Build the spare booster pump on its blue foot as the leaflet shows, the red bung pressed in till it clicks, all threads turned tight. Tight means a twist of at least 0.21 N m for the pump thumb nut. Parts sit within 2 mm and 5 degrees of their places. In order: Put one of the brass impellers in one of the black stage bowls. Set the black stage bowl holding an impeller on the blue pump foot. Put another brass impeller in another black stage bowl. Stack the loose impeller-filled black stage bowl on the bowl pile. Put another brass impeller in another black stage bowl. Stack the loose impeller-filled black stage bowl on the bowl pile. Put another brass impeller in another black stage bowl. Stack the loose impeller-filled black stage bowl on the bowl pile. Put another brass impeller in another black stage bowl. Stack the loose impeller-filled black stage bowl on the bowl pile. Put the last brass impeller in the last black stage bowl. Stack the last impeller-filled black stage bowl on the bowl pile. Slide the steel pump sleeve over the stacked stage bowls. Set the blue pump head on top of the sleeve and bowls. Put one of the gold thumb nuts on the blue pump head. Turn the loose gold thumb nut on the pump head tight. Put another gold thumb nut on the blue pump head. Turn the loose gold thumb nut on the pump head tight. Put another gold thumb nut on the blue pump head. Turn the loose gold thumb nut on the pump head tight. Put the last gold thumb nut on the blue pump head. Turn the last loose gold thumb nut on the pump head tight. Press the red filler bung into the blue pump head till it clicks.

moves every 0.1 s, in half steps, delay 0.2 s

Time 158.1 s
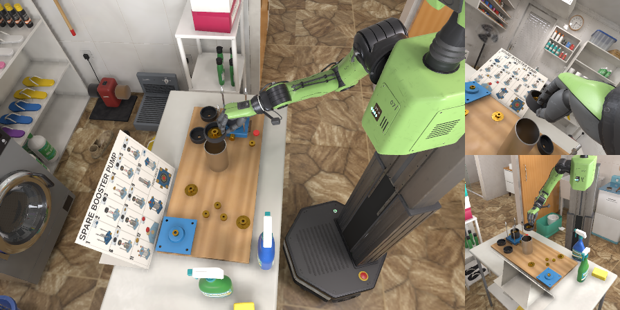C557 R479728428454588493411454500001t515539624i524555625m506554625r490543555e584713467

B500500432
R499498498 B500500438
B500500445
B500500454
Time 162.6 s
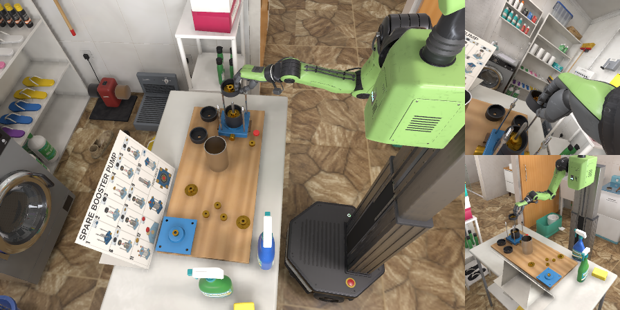C557 R491729474455589512419454536001t515539624i524555625m506554625r490543555e604719462

B500500535
R496500497 B500500531
B500500516
R503498501
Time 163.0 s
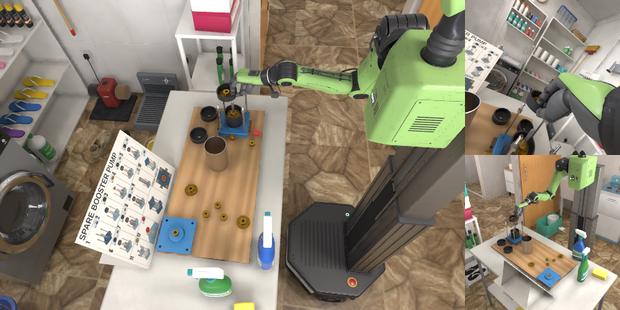C557 R486729467454588509417454531001t515539624i524555625m506554625r490543555e599719462

hold
hold
hold
hold
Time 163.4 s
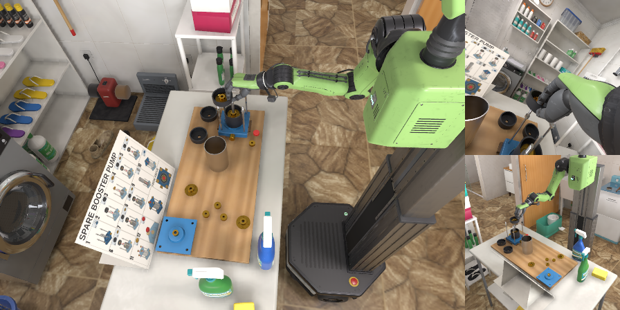C557 R484729463454589508416454528001t515539624i524555625m506555625r490543555e597719462

R504504507499500503500
R512508519498500505500
R523516531498500505500
R526522538497498504500
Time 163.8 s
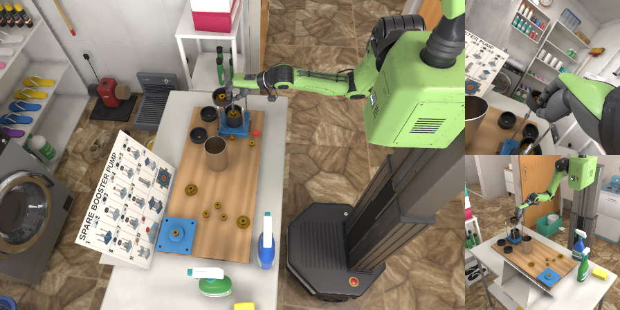C557 R484730464453588508416453528001t515539624i524555625m506555625r490543555e598718463

R530532541499496503500
R529540539498494501500
R521540528500496500500
R509534513500496500500
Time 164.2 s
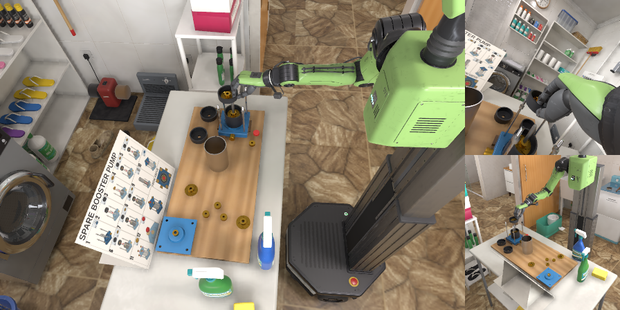C557 R489735471451587506417451528001t515539624i524555625m506555625r490543555e606712472

R502524504
R500514500
hold
hold
